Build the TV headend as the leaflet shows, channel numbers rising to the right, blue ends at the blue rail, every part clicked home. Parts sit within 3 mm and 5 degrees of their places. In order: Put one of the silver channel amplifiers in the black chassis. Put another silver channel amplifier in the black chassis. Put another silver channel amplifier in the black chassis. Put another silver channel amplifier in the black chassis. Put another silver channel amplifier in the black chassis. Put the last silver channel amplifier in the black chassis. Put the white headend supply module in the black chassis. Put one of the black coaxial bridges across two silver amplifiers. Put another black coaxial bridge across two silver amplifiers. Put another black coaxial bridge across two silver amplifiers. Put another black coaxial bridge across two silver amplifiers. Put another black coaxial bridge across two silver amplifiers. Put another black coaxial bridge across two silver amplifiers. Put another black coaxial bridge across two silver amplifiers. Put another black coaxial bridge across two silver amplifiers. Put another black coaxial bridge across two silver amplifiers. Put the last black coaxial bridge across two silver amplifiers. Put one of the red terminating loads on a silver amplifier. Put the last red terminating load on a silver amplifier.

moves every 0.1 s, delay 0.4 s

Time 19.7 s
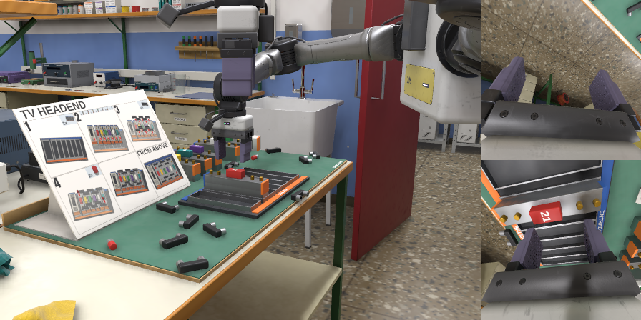C514 R496575551500600500412500547060e535513621 L501519425500600500507500600094e565485375

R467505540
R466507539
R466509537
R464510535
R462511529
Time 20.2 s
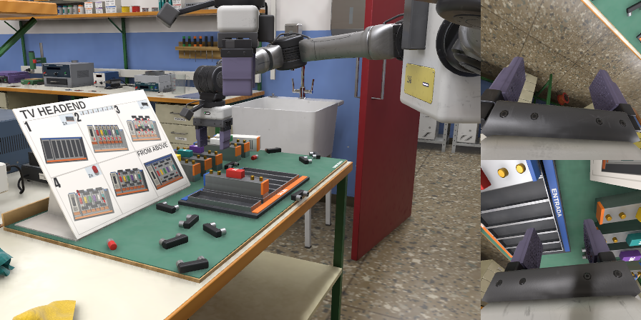C514 R481573574501600500412501547060e540511629 L501519425500600500507500600094e565485375

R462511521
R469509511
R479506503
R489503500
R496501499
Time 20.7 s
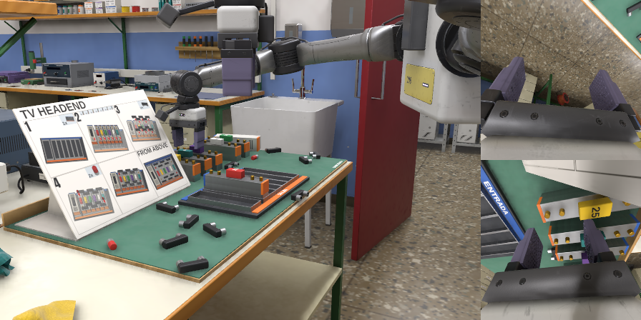C514 R462578593501600499412501547060e536515623 L501519425500600500507500600094e565485375

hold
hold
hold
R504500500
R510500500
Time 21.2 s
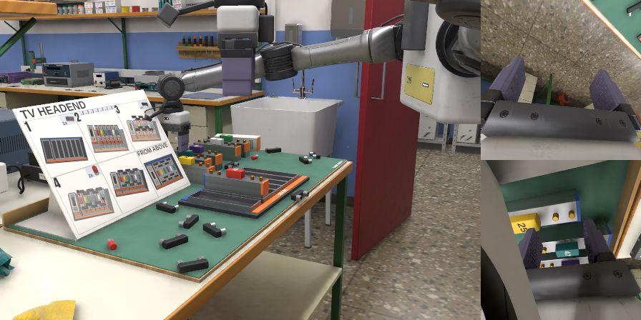C514 R452580596501600500412501547060e530518611 L501519425500600500507500600094e565485375

R519500498e513494525
R525500493500501500500e515493528
R522500486e510495519
R514500480
R505500481
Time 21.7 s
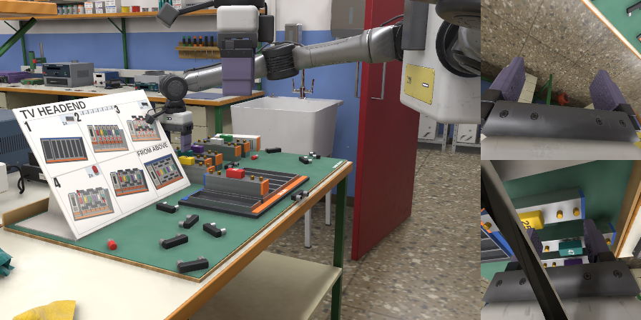C514 R455580596500600500412500547060e532517614 L501519425500600500507500600094e565485375

R500500487
R499500494
hold
hold
R499507500
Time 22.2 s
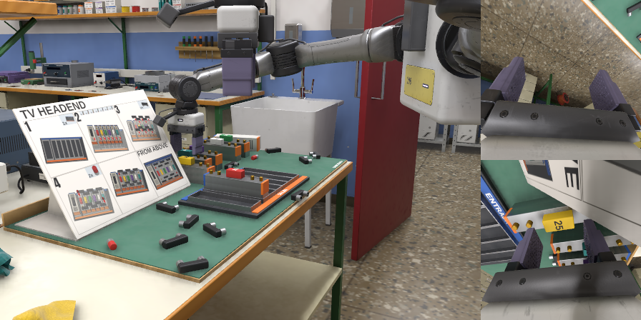C514 R463580588500600500412500548060e535515622 L501519425500600500507500600094e565486375

R499513499
R500517499
R500517500500500501500
R500511501
hold
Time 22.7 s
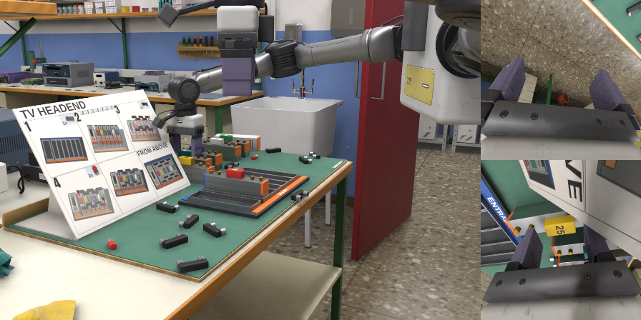C514 R462581588500600500412500548060e535516620 L501519425500600500507500600094e565486375

hold
hold
R500500500
R500500500500500500473
hold
hold
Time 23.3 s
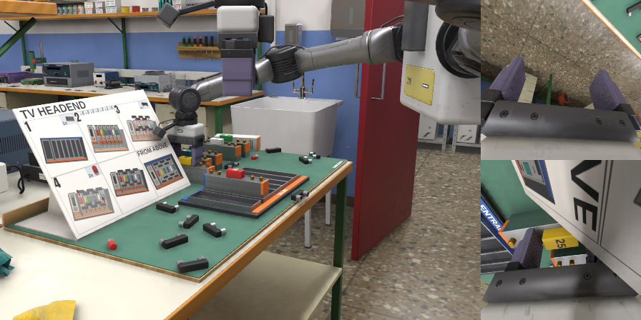C514 R462588587500600500412500548060e535520619 L501519425500600500507500600094e565486375

hold
hold
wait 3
R501498499
R502494499
R508486495
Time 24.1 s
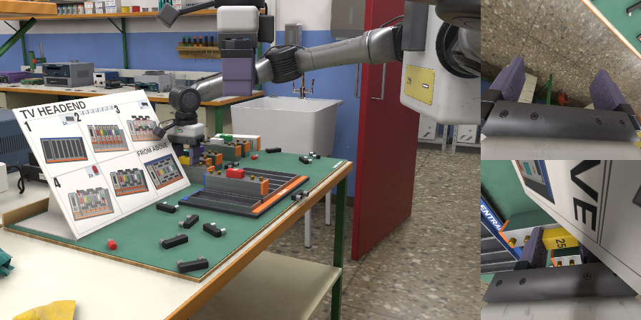C514 R462588587500600500412500548044e535520619 L501519425500600500507500600094e565486375

R518478489500500499500
R529474482e508483518
R538476476499500499500e511484520
R544482471498500498500e510488517
R546488468
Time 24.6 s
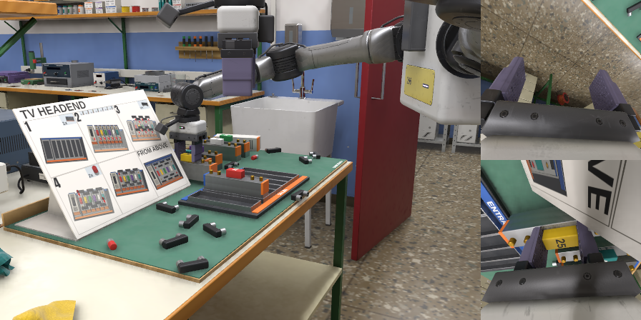C514 R465584586500600500412500548043e536518621 L501519425500600500507500600094e565486375

R546494465499499498500
R543499462499499498500
R537505460499500498500
R529509460499500498500
R518510467
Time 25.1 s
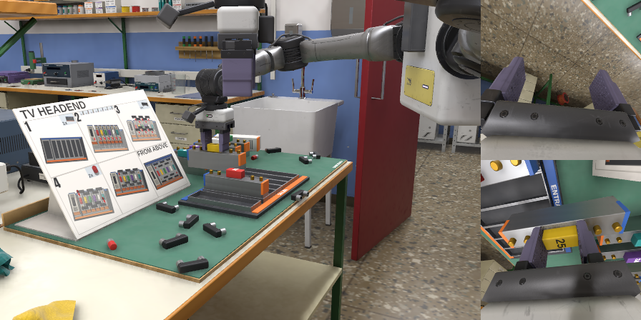C514 R484575573501600499412502548043e541512630 L501519425500600500507500600094e565486375

R508509479
R502505490
hold
hold
hold
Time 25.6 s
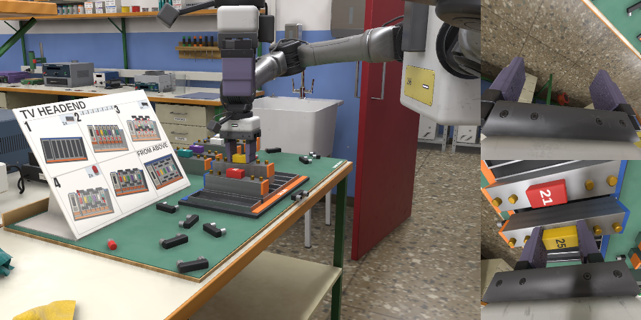C514 R503579553504600498412505547043e538515626 L501519425500600500507500600094e565486375

hold
R500504500
R499507501
R498506501
R497503502
R498503501501500502500e499499498
R500505500502500504500e499499498
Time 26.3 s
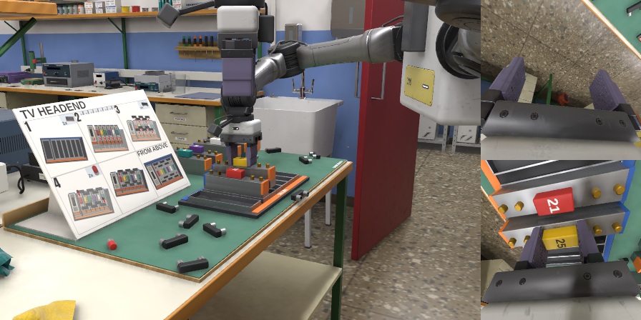C514 R503580552504600497412505547043e537517624 L501519425500600500507500600094e565486375

R501508499502500504500e499500498
R501510500
R501511500
R501516500
R501517500
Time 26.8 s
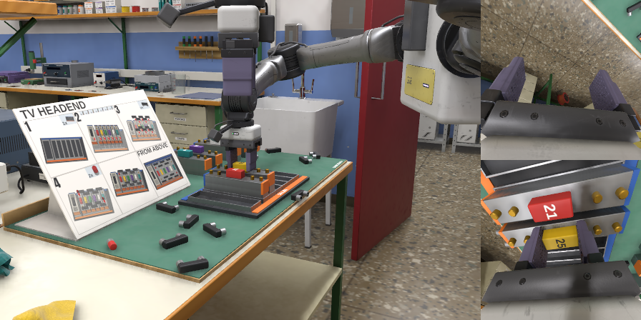C514 R503583552502600499412502547043e537518623 L501519425500600500507500600094e565485375

R500515501
R500507501
R500499501
R500498500
R500497500
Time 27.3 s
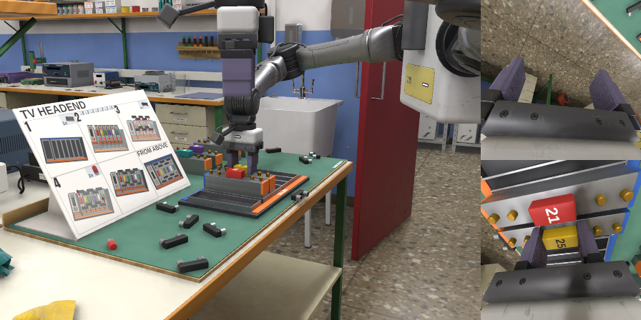C514 R503585551500600500412500547043e537518623 L501519425500600500507500600094e565485375

hold
hold
R500499500
hold
hold
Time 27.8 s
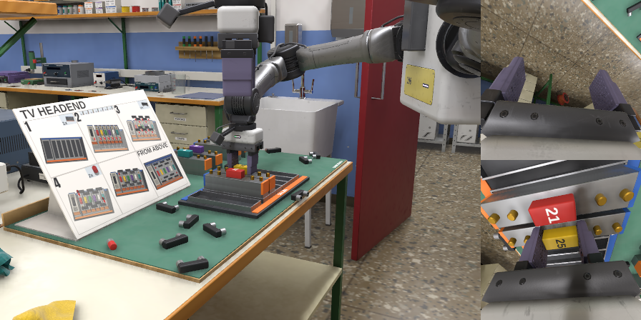C514 R503585551500600500412500547043e537518623 L501519425500600500507500600094e565486375

hold
R500500500500500500517
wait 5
R500500501
R500495502
R500489503
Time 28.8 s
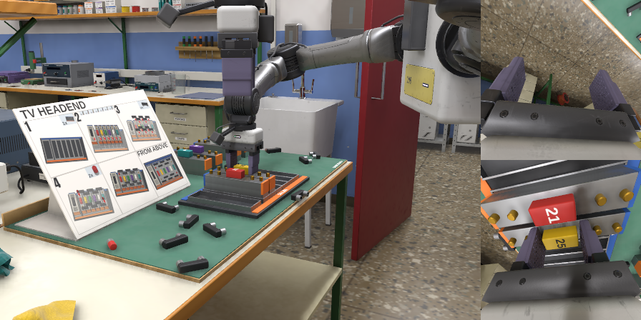C514 R503585551500600500412500547055e537518623 L501519425500600500507500600094e565485375

R501483512
R502478524
R501478539
R499483548
R498490552
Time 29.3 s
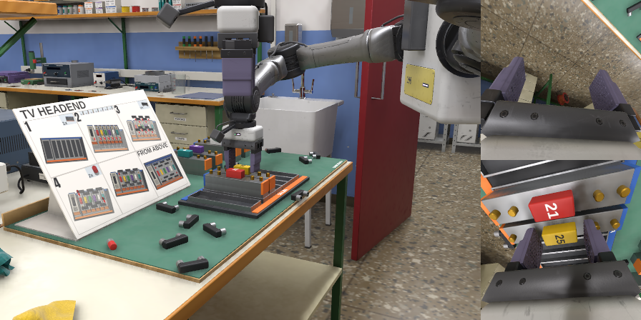C514 R503583552500600500412500547060e537517624 L501519425500600500507500600094e565485375

R497495554e528491529
R495498555e528493526
R494499555e527495523
R494501554e524495519
R494502554
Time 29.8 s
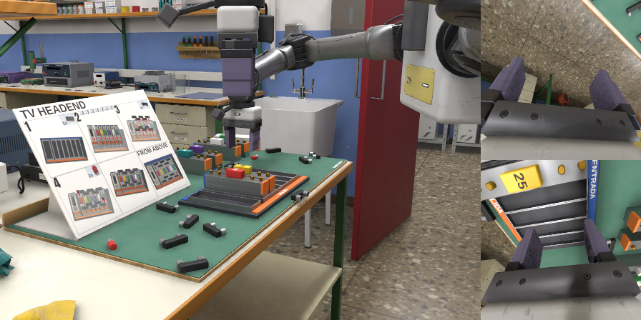C514 R503573573500600499412500547060e548511639 L501519425500600500507500600094e565485375

R493503554
R493504555
R493505554
R493506555
R493506554
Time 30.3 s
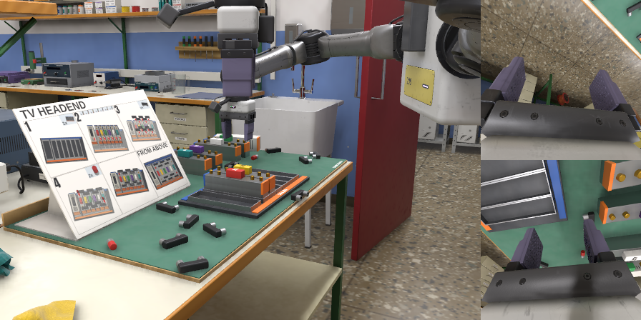C514 R499573602500600499412500547060e562508651 L501519425500600500507500600094e565486375

R492506553e506499503
R492507554
R492507554
R493507552
R492507548
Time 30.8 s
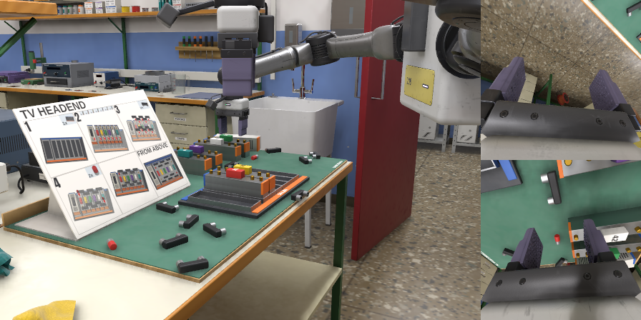C514 R495576632500600499412501547060e570510656 L501519425500600500507500600094e565486375

R493506538
R495504525
R498502512
hold
hold
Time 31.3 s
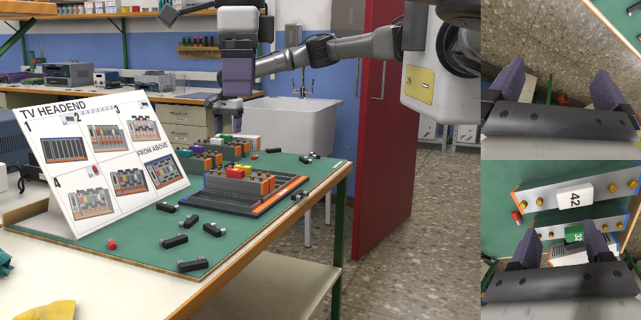C514 R491579660500600499412501547060e569512655 L501519425500600500507500600094e565486375

hold
R500500500
hold
R499502500
R499508500501500500500
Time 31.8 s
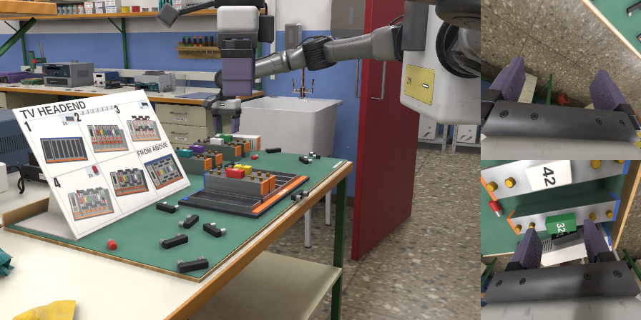C514 R489580667500600500412500547060e567513654 L501519425500600500507500600094e565486375

R499514499
R500518499e495503496
R500515500e495505497
R499508500e498503498
hold
hold
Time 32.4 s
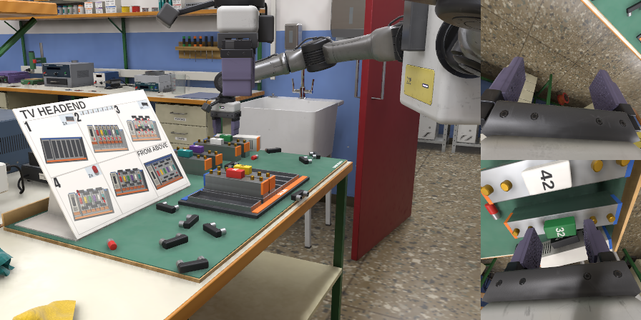C514 R489584667500600500412500547060e566514653 L501519425500600500507500600094e565486375

hold
R500500500500500500473
hold
hold
hold
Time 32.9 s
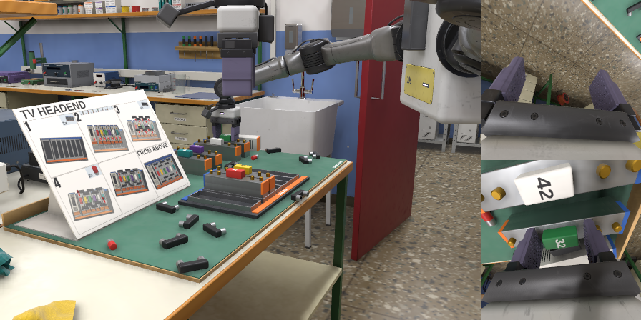C514 R489588667500600501412500547060e565515652 L501519425500600500507500600094e565485375

hold
hold
hold
hold
R500498500
R501494499
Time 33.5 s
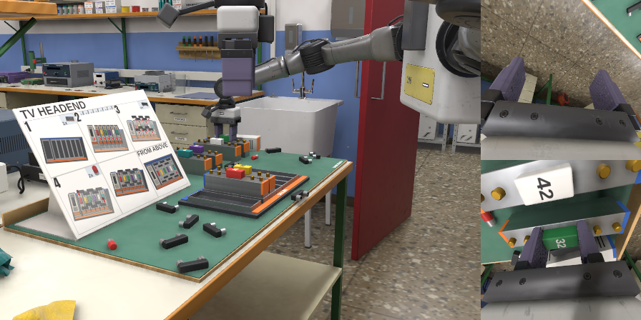C514 R489588667500600501412500547043e565515652 L501519425500600500507500600094e565485375

R503486497
R507473492
R512463484
R516460475499500499500
R518462467
R517467461
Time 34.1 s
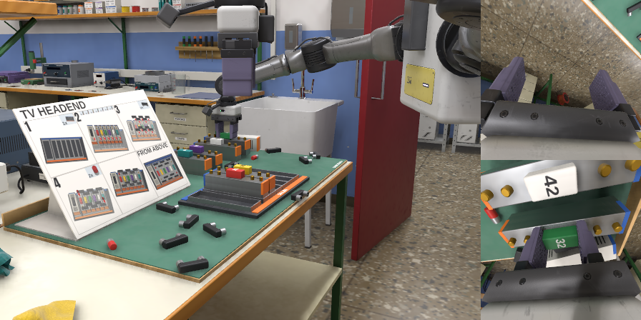C514 R490584665500600501412500547043e566514653 L501519425500600500507500600094e565485375

R516472456
R515477452499500499500e507489504
R513480450
R512484448
R511489446499500499500
